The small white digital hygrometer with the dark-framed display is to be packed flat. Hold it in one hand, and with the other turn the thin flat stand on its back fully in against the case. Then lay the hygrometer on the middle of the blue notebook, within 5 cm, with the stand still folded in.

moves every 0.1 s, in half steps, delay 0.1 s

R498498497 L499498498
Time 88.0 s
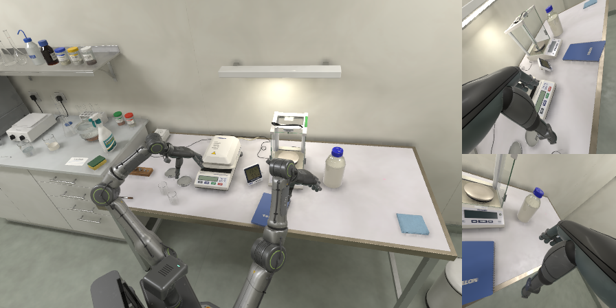C539 R551734462500600500586500552114t518487647i525624648m505625649r485625645l467623622e510742394 L423734511500600500414500448114t518513647i525376648m505376649r485375645l467377622e332722471

E497510
E489535
L500498496 E479564
E472584
E473583
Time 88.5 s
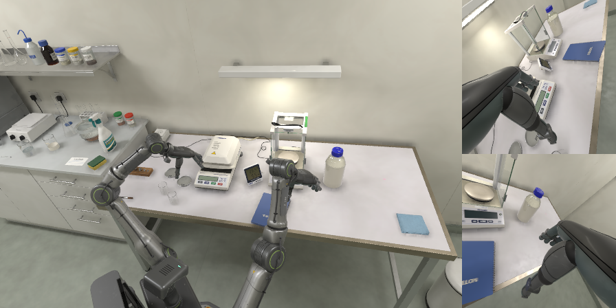C539 R551734462500600500586500552114t518487647i525624648m505625649r485625645l467623622e510742394 L423734511500600500414500448114t518513647i525376648m505376649r485375645l467377622e332722471

E481559
hold
hold
hold
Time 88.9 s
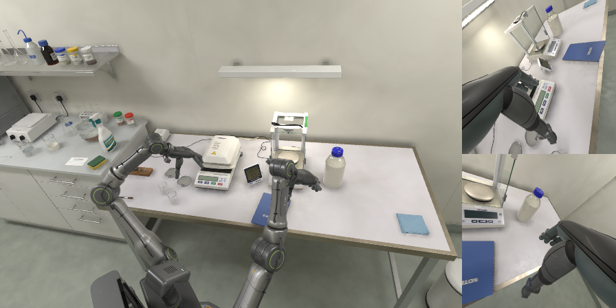C539 R551734462500600500586500552114t518487647i525624648m505625649r485625645l467623622e510742394 L423734511500600500414500448114t518513647i525376648m505376649r485375645l467377622e332722471

hold
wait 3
R499496496 L499494498
R499490496e500492500 L499488498e503492503
R499482496e500484500 L499480498e503484503
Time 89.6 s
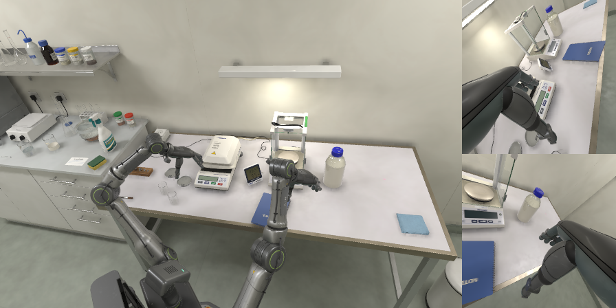C539 R551733462500600500586500552114t518487647i525624648m505625649r485625645l467623622e510742394 L423733511500600500414500448114t518513647i525376648m505376649r485375645l467377622e332722471

R499472496e501476502 L499472496e501474504
R500464497e500466503 L499464496e501466504
R500456497e498458501 L499456496e501458504
R500448497e498448501 L500448497e503450503
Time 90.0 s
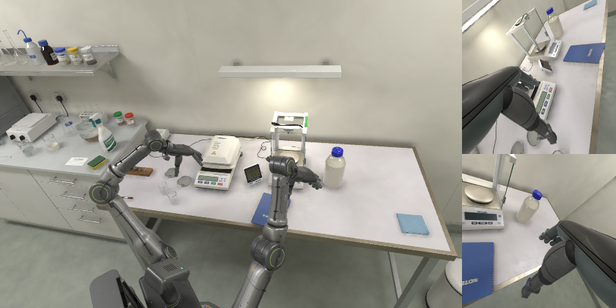C539 R551728462500600500586500552114t518487647i525624648m505625649r485625645l467623622e510737394 L423728511500600500414500448114t518513647i525376648m505376649r485375645l467377622e332717471

R497440497e494438499 L499440498e504442502
R497432497e487426497 L499432498e507436497
R499428496e481418495 L497426497e509434492
R499432496e486426496 L499432496e507436497
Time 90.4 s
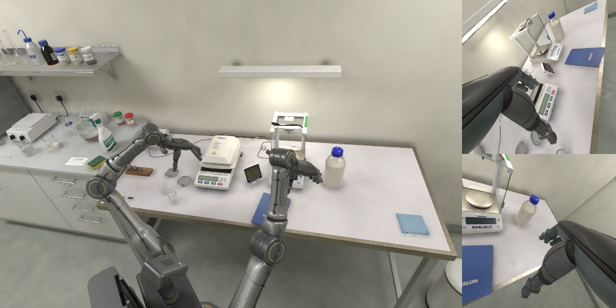C539 R551719462500600500586500552114t518487647i525624648m505625649r485625645l467623622e508726394 L423718511500600500414500448114t518513647i525376648m505376649r485375645l467377622e333707470

R499438496e494438499 L499438496e504440499
R497440497e496440501 L500440497e504442502
R499444498e500446503 L500442497e503444503
R497442497e500444503 L500442497e503444503
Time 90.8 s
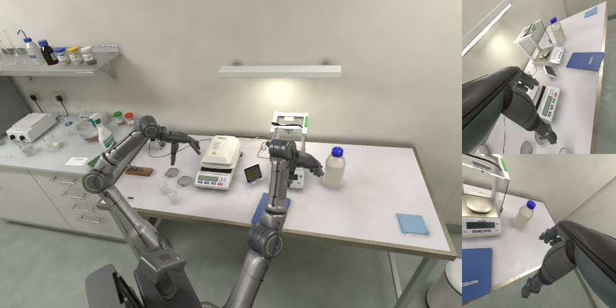C539 R551709462500600500586500552114t518487647i525624648m505625649r485625645l467623622e508716394 L423709511500600500414500448114t518513647i525376648m505376649r485375645l467377622e333698470

R499442496e500444503 L499440496e503442503
R499440496e497440500 L500440497e503442503
R499442496e498442501 L499440498e503442503
R499440496e496438501 L499440498e503442503
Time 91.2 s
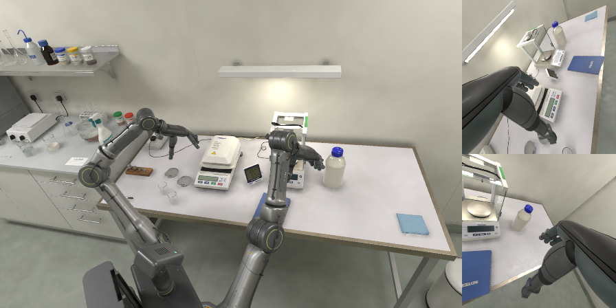C539 R551700462500600500586500552114t518487647i525624648m505625649r485625645l467623622e508707394 L423700511500600500414500448114t518513647i525376648m505376649r485375645l467377622e333689470

R499442496e498442501 L497440497e503444503
R499442496e498444501 L499442496e503444503
R499444496e501446502 L499444496e501444504
R499442496e498442501 L499440496e503442503
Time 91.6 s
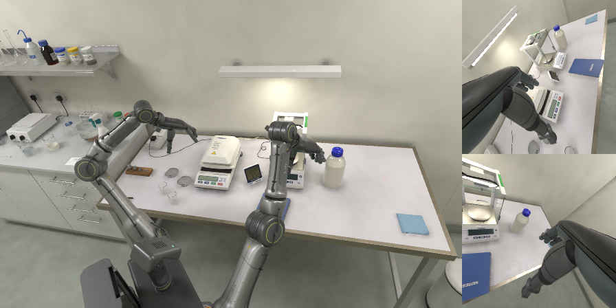C539 R551691462500600500586500552114t518487647i525624648m505625649r485625645l467623622e508698394 L423691511500600500414500448114t518513647i525376648m505376649r485375645l467377622e333680470

R499442496e498442501 L500440497e503442503
R497442497e498442501 L499440496e503442503
R497440497e496440501 L499440496e504442502
R499440496e496440501 L499440496e503442503
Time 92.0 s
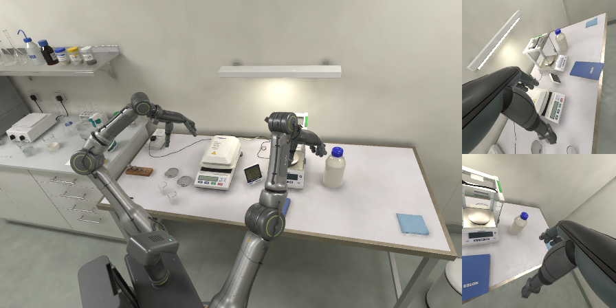C539 R551682462500600500586500552114t518487647i525624648m505625649r485625645l467623622e508689394 L423682511500600500414500448114t518513647i525376648m505376649r485375645l467377622e333670470

R499438496e494436499 L499438498e504440502
R499440496e498442501 L499440498e503442503
R499440496e497440500 L499438496e503440503
R499442496e501444502 L499442496e501442504
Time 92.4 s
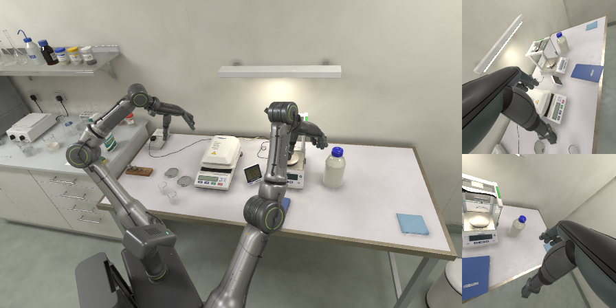C539 R551672462500600500586500552114t518487647i525624648m505625649r485625645l467623622e508679394 L423672511500600500414500448114t518513647i525376648m505376649r485375645l467377622e333661470

R499442496e498442501 L499440496e503442503
R498440494e497440500 L499440496e503442503
R498440494e496438501 L499438496e504442502
R498440494e496438501 L499438496e504442502
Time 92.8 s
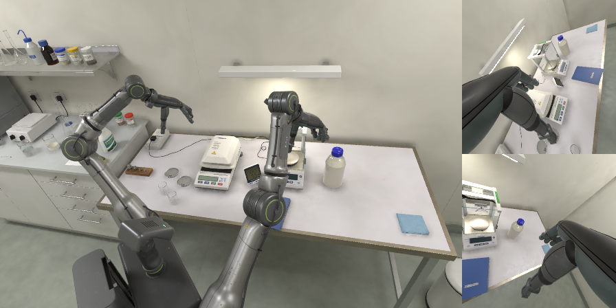C539 R551663462500600500586500552114t518487647i525624648m505625649r485625645l467623622e508670394 L423663511500600500414500448114t518513647i525376648m505376649r485375645l467377622e333652470

R499442496e496442501 L499440496e503442503
R499444496e500444503 L500442497e501444504
R497442497e498444501 L499442498e502442506
R497440497e496440501 L499440498e503442503
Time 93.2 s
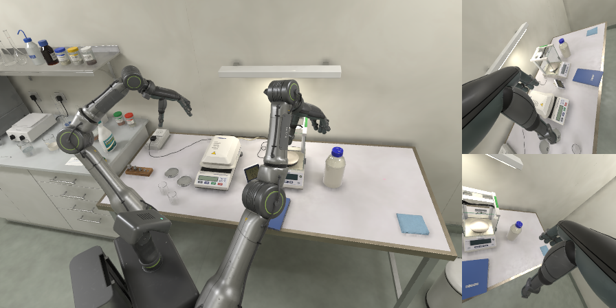C539 R551654462500600500586500552114t518487647i525624648m505625649r485625645l467623622e508661394 L423654511500600500414500448114t518513647i525376648m505376649r485375645l467377622e333643470

R496440495e497440500 L497440497e503442503
R498440494e497442500 L499440496e503442503
R498442494e498444501 L499440496e503442503
R501442494e498442501 L499440496e503442503
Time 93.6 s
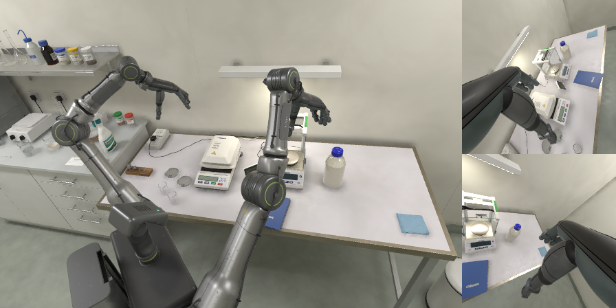C539 R551645462500600500586500552114t518487647i525624648m505625649r485625645l467623622e508652394 L423645511500600500414500448114t518513647i525376648m505376649r485375645l467377622e333634470

R499446496e503448503 L499444496e501444504
R499450496e509458505 L499450496e498448510
R498458494e511466507 L499458496e496456511
R499466496e507472505 L499466496e499464508
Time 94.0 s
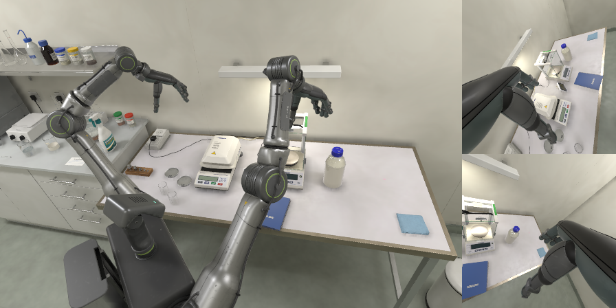C539 R551637462500600500586500552114t518487647i525624648m505625649r485625645l467623622e510645394 L423637511500600500414500448114t518513647i525376648m505376649r485375645l467377622e332625471

R499476496e501478502 L499474496e501476504
hold
hold
hold
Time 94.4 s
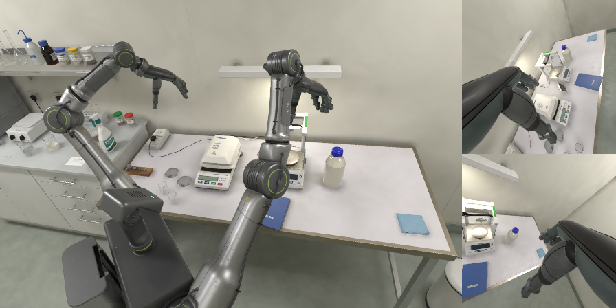C539 R551634462500600500586500552114t518487647i525624648m505625649r485625645l467623622e510643395 L423634511500600500414500448114t518513647i525376648m505376649r485375645l467377622e332622471

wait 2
R498496494 L499496496
R498490494e496488501 L499490496e504492502
R498480494e496478501 L499478496e503480503
R499466496e498466501 L499464496e503466503
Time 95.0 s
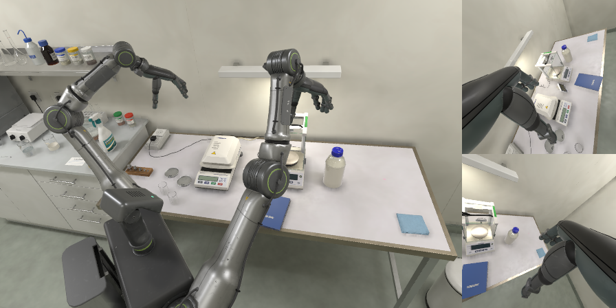C539 R551633462500600500586500552114t518487647i525624648m505625649r485625645l467623622e510641394 L423633511500600500414500448114t518513647i525376648m505376649r485375645l467377622e332621471

R499452496e498452501 L499450496e503452503
R499440496e493436501 L499438496e504442502
R498428494e483420495 L499428496e510434497
R498426494e481416495 L497428497e509434495
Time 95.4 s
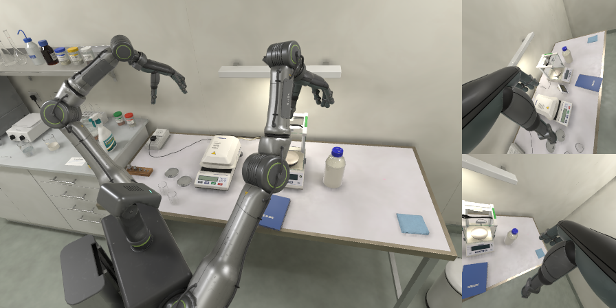C539 R551626462500600500586500552114t518487647i525624648m505625649r485625645l467623622e509633394 L423626511500600500414500448114t518513647i525376648m505376649r485375645l467377622e332613471

R498430494e485424497 L497432497e509436498
R498436494e492434499 L499436496e506440501
R497440497e496440501 L500438497e504440502
R499442496e497440503 L500440497e504440502
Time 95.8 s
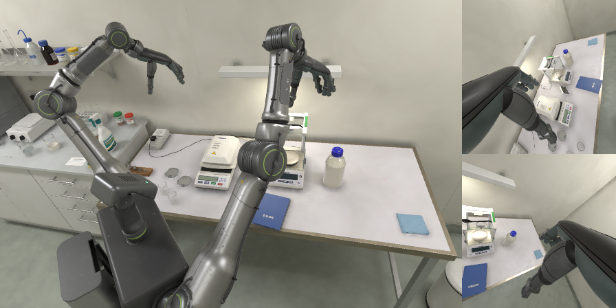C539 R551615462500600500586500552114t518487647i525624648m505625649r485625645l467623622e508621394 L423615511500600500414500448114t518513647i525376648m505376649r485375645l467377622e333603470

R499440496e496438501 L499438496e504440502
R498440494e496438501 L499438496e503440503
R498440494e496438501 L498438494e503440503
R498440494e496440501 L498440494e503442503
